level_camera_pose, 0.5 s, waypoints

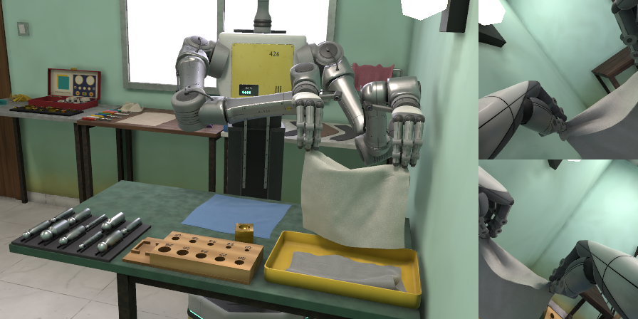R 173 257 1028, -5 87 -49, -8 -49 -87, 0, tips 16 36 136, 25 51 135, 6 54 137, -11 51 132. L 357 275 973, -11 87 -48, 18 49 85, 0, tips 17 -41 136, 25 -54 135, 6 -52 136, -11 -51 131. Base. Camera 1303, 1 28 96, 100 -2 0
R543564507495587451492451413000t500500500i500500500m500500500r500500500 L589569493489587452518549585000t500500500i500500500m500500500r500500500 B500500500

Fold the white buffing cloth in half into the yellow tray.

R543564506495587451492451413000t503522493i498492497m500492496r500501500 L590569492489587451518550585000t502479493i498510496m499506497
